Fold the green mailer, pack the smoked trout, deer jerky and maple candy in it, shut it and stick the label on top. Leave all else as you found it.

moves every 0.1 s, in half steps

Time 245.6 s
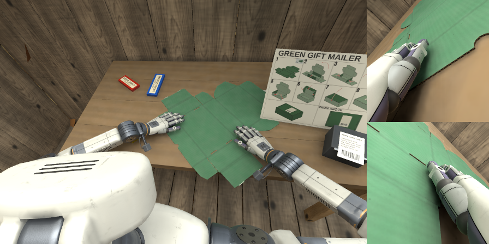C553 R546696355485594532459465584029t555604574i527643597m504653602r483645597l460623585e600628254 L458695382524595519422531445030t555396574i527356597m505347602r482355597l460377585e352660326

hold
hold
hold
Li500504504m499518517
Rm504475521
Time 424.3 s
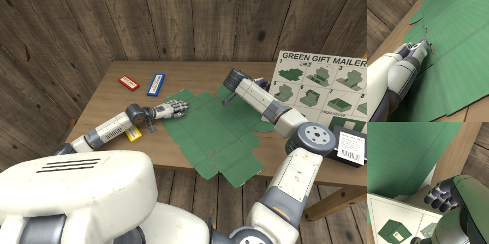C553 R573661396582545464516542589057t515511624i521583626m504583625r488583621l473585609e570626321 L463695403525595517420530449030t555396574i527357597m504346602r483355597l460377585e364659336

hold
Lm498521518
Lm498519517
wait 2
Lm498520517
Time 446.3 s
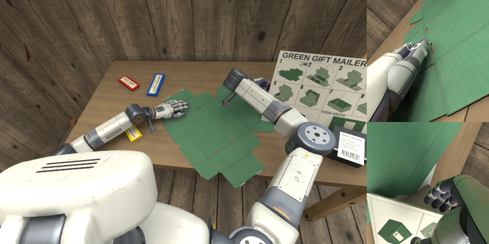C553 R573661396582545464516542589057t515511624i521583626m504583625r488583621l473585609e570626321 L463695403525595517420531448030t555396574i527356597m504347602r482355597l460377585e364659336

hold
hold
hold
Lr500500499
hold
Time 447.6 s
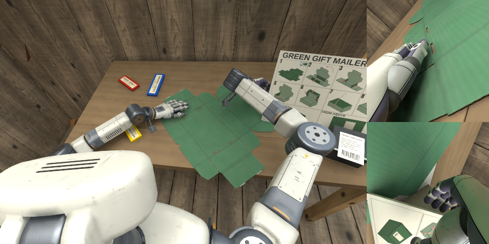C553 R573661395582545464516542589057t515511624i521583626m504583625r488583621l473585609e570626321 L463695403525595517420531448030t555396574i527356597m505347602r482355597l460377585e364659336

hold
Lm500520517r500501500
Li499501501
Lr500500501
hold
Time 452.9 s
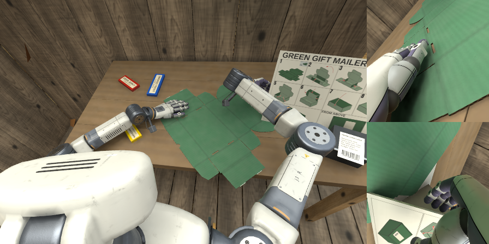C553 R573661395582545464516542589057t515511624i521583626m504583625r488583621l473585609e570626321 L463695403525595517420531448029t555396574i527357597m505347602r482355597l460377585e364659336

Li500498495
Li500497494
Li500497494
Li500501501m499519517
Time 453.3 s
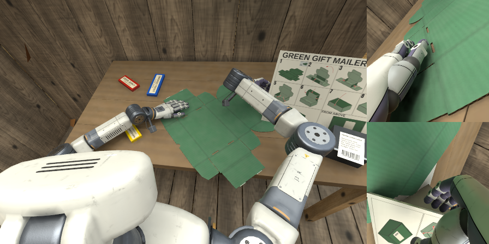C553 R573661396582545464516542589057t515511624i521583626m504583625r488583621l473585609e570626321 L463695403525595517420531448031t555396574i527353591m505346601r482355597l460377585e364659336

hold
Li500502504
Li500502504
Li500501502
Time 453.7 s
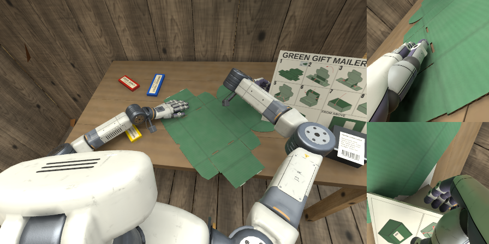C553 R573661396582545464516542589057t515511624i521583626m504583625r488583621l473585609e570626321 L463695403525595517420530448030t555396574i527356596m504346601r482355597l460377585e364659336

Lm500520518
hold
hold
Lm500521518
Li500501502
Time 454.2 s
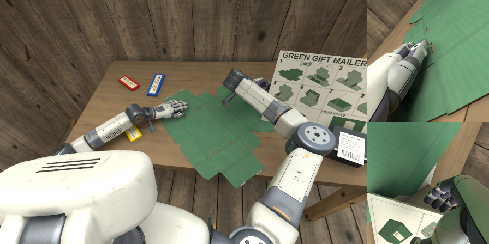C553 R573661396582545464516542589057t515511624i521583626m504583625r488583621l473585609e570626321 L463695403525595517420530448030t555396574i527356596m504346601r482355597l460377585e364659336

Lr500501502
Li500501501
Li499503503r500501501
Li500501500
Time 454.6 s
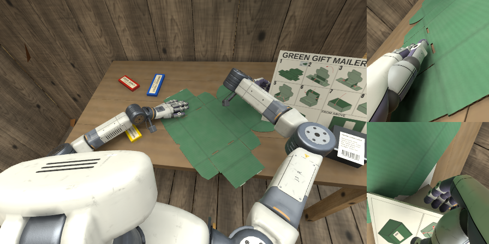C553 R573661395582545464516542589057t515511624i521583626m504583625r488583621l473585609e570626321 L463695403525595518420531448029t555396574i527357598m504347603r482356599l460377585e364659336

Lr500501501
Lr500499499
Li500500498m500519516
Li500500498r500499498
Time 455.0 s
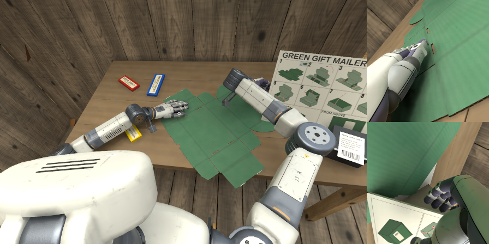C553 R573661395582545464516542589057t515511624i521583626m504583625r488583621l473585609e570626321 L463695403525595518420531448029t555396574i527357598m504348603r482355598l460377585e364659336

Li500500497m500518516
Lr500499498
Li500502499
Li500501500r500499497
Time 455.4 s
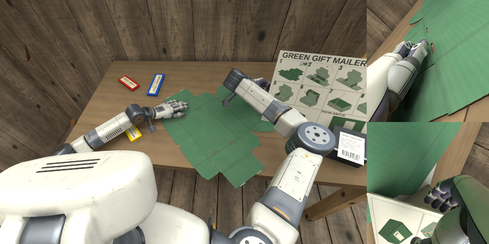C553 R573661395582545464516542589057t515511624i521583626m504583625r488583621l473585609e570626321 L463695403525595518420531448029t555396574i527358596m504347602r483356598l460377585e364659336

Li500501502r500499497
Li500500501r500499497
Li500500501r499498495
Li500500501r499497494
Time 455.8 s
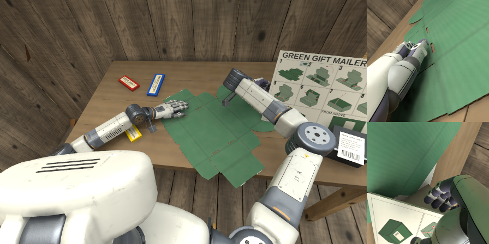C553 R573661396582545464516542589057t515511624i521583626m504583625r488583621l473585609e570626321 L463695403525595518420531448030t555396574i527357596m504346602r482354596l460377585e364659336

Li500502503m500519517
Li500501502r500501501
Lr500502504
Li500501502
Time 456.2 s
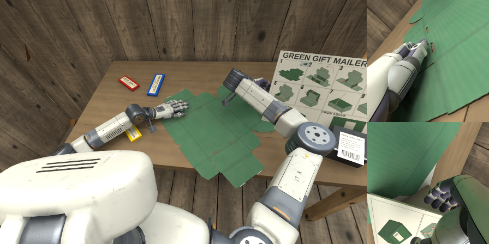C553 R573661396582545464516542589057t515511624i521583626m504583625r488583621l473585609e570626321 L463695403525595517420530448030t555396574i527356596m505346601r482354596l460377585e364659336

Li500501501
hold
Li500501502
Lm499520518
hold
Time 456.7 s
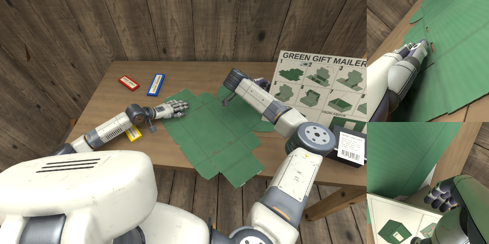C553 R573661396582545464516542589057t515511624i521583626m504583625r488583621l473585609e570626321 L463695403525595517420530448030t555396574i527356596m505346601r482355597l460377585e364659336

Li499503503
Li499504504r501501501
Li500503503
Li500501500m499520517
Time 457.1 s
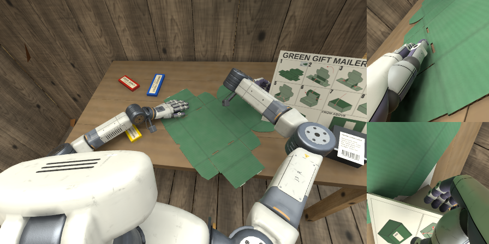C553 R573661395582545464516542589057t515511624i521583626m504583625r488583621l473585609e570626321 L463695403525595517420531448029t555396574i526357597m504347602r482355597l460377585e364659336

hold
Lm499520517
Li500500501
hold
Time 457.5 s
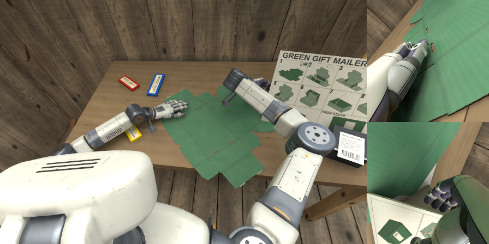C553 R573661396582545464516542589057t515511624i521583626m504583625r488583621l473585609e570626321 L463695403525595517420531448029t555396574i526357596m504347602r483355597l460377585e364659336

Li500501502
Li500501501
hold
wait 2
Lr500500501
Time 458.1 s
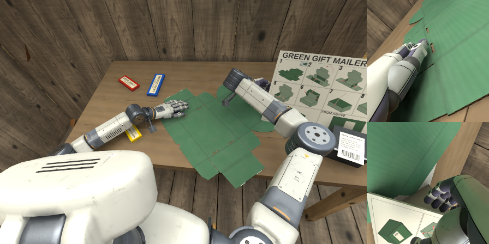C553 R573661396582545464516542589057t515511624i521583626m504583625r488583621l473585609e570626321 L463695403525595517420531448030t555396574i527356596m504347602r483355597l460377585e364659336

Lm500520517
Li501501501
Lr500500499
hold
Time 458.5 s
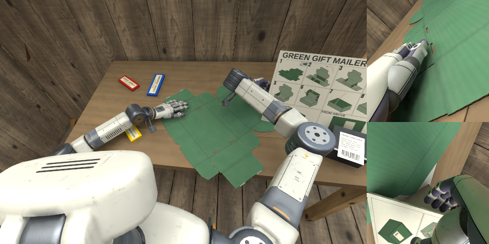C553 R573661396582545464516542589057t515511624i521583626m504583625r488583621l473585609e570626321 L463695403525595517420531448030t555396574i527356596m504347602r483355598l460377585e364659336

Li500501501r500501500
Lr500499498
hold
Lr499499498
Lr499499497
Lm500519516r499499497
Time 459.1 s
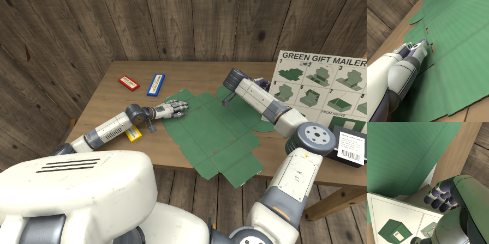C553 R573661395582545464516542589057t515511624i521583626m504583625r488583621l473585609e570626321 L463695403525595518420531448029t555396574i527357597m504347602r482356599l460377585e364659336

Lr499499497
Li499500501r500499496
Li499500500m501518516r500498495
Lr499497494
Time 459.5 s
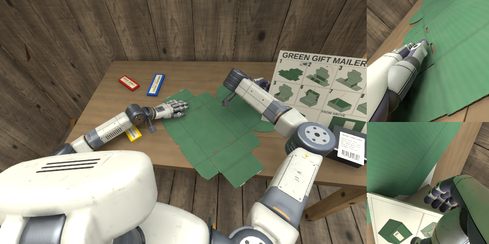C553 R573661396582545464516542589057t515511624i521583626m504583625r488583621l473585609e570626321 L463695403525595518420531448030t555396574i527356596m504347602r482355596l460377585e364659336

Li500500499r500499500
Li500501501
Lr501503504
Li500500499
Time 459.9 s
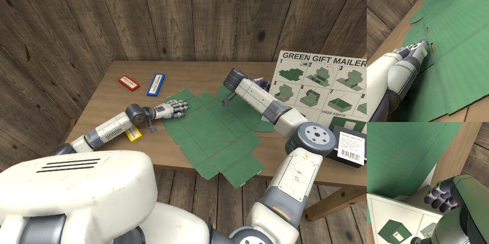C553 R573661396582545464516542589057t515511624i521583626m504583625r488583621l473585609e570626321 L463695403525595517420531448029t555396574i527357597m505347602r482355597l460377585e364659336

Li500501500r500501501
Li500499498
Li500499498
Li500499498
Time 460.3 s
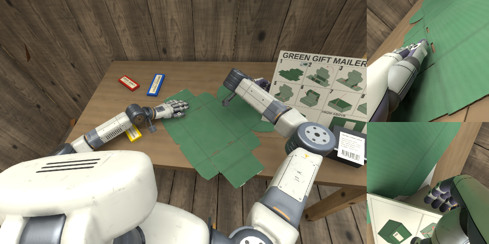C553 R573661396582545464516542589057t515511624i521583626m504583625r488583621l473585609e570626321 L463695403525595517420531448030t555396574i527356597m505347602r482355597l460377585e364659336

Li500500498
Li500500497
Lm499519517
Li500498495
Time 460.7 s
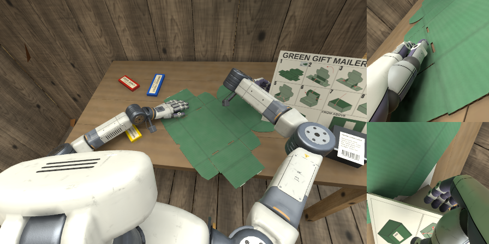C553 R573661396582545464516542589057t515511624i521583626m504583625r488583621l473585609e570626321 L463695403525595517420531448030t555396574i527356595m505346601r482355597l460377585e364659336

Li500501500
Li500501503r500501501
Li500503505
Li500500502r500501502
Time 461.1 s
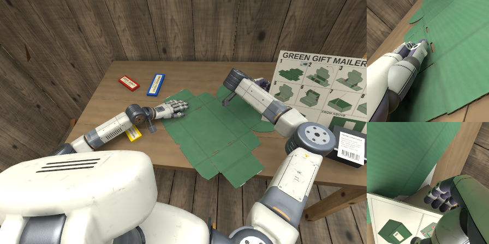C553 R573661396582545464516542589057t515511624i521583626m504583625r488583621l473585609e570626321 L463695403525595517420530448030t555396574i527356596m504346601r482355597l460377585e364659336

Li500501502m500520518r500501502
Li500501501
Lr500501501
Li500501501m500520518
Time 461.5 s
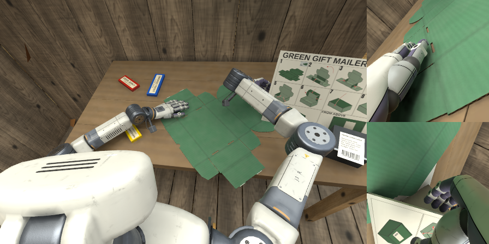C553 R573661396582545464516542589057t515511624i521583626m504583625r488583621l473585609e570626321 L463695403525595517420530448030t555396574i527356596m504346601r482355597l460377585e364659336

hold
Li500501502m500521518
hold
Lr501501501
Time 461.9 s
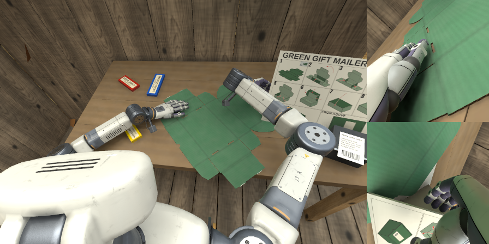C553 R573661396582545464516542589057t515511624i521583626m504583625r488583621l473585609e570626321 L463695403525595517420531448030t555396574i527356597m504347602r482355597l460377585e364659336

Li500501500
Li500501501
hold
Lm499520517
hold
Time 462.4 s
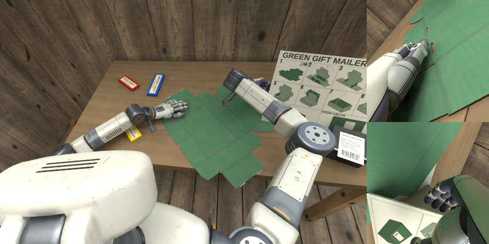C553 R573661395582545464516542589057t515511624i521583626m504583625r488583621l473585609e570626321 L463695403525595518420531448030t555396574i527356597m504347602r483355598l460377585e364659336

hold
Li500501500r500500501
hold
Lr499500500
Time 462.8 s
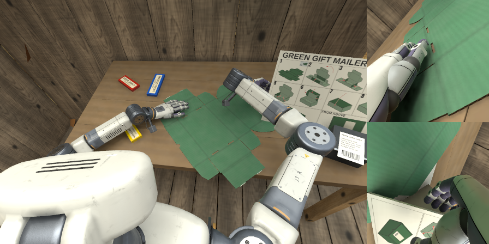C553 R573661395582545464516542589057t515511624i521583626m504583625r488583621l473585609e570626321 L463695403525595518420531448029t555396574i527357596m504347602r483355598l460377585e364659336

Li500501502m500520517
hold
Lr500500499
Li500501501r500501500
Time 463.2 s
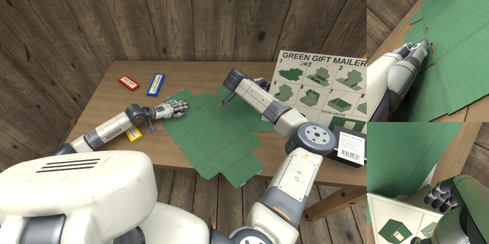C553 R573661396582545464516542589057t515511624i521583626m504583625r488583621l473585609e570626321 L463695403525595518420531448030t555396574i527356597m504347602r482355597l460377585e364659336

hold
hold
hold
hold
hold
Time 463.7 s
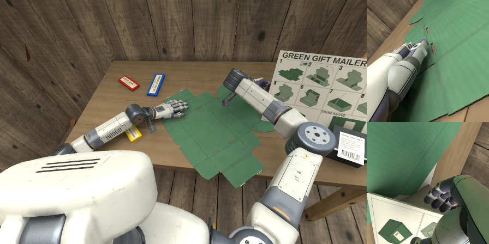C553 R573661396582545464516542589057t515511624i521583626m504583625r488583621l473585609e570626321 L463695403525595518420531448029t555396574i527357597m504347602r482356597l460377585e364659336

hold
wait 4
Lr500501501
Lm501519517r500500501
hold
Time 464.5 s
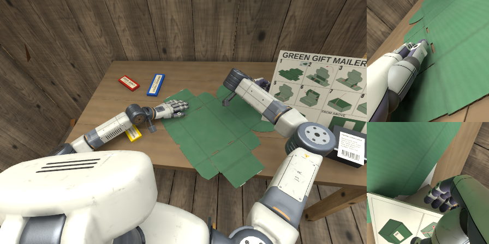C553 R573661396582545464516542589057t515511624i521583626m504583625r488583621l473585609e570626321 L463695403525595517420531448030t555396574i527356597m504347602r482355597l460377585e364659336

hold
hold
hold
hold
hold
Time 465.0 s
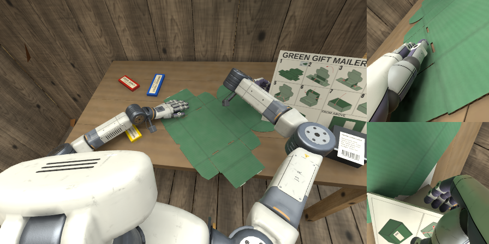C553 R573661396582545464516542589057t515511624i521583626m504583625r488583621l473585609e570626321 L463695403525595517420531448030t555396574i527356596m505346602r482355597l460377585e364659336

hold
Li500501502m500520518
Lr501501501
hold
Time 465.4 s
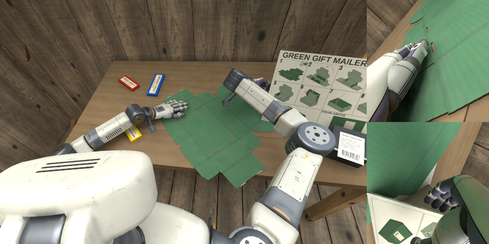C553 R573661396582545464516542589057t515511624i521583626m504583625r488583621l473585609e570626321 L463695403525595517420530448030t555396574i527356596m505346602r483355597l460377585e364659336

hold
Lm500520517
Lr500501501
Lm499521517
hold
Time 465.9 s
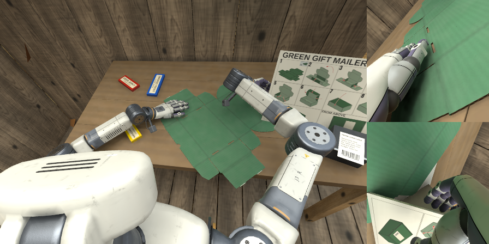C553 R573661396582545464516542589057t515511624i521583626m504583625r488583621l473585609e570626321 L463695403525595517420531448030t555396574i527356597m505347602r483355598l460377585e364659336

hold
Li500501501
Lm500521517
Li500500499
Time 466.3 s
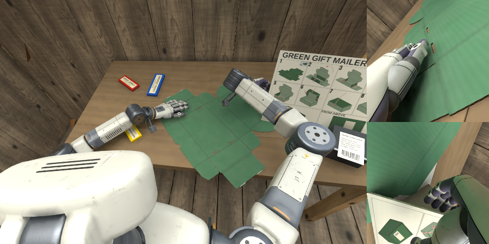C553 R573661395582545464516542589057t515511624i521583626m504583625r488583621l473585609e570626321 L463695403525595518420531448029t555396574i527356597m504347602r483355598l460377585e364659336

Lm500520517
Li500501500
Lr499500500
Li500501501
Li500501502
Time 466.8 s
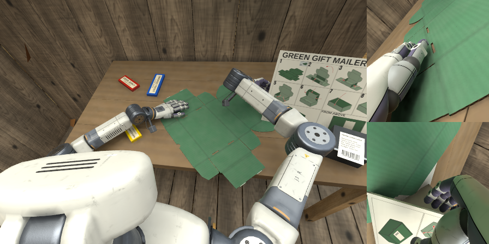C553 R573661396582545464516542589057t515511624i521583626m504583625r488583621l473585609e570626321 L463695403525595518420531448029t555396574i527357596m504347602r482355597l460377585e364659336

Lm500520518
hold
Li500500501
hold
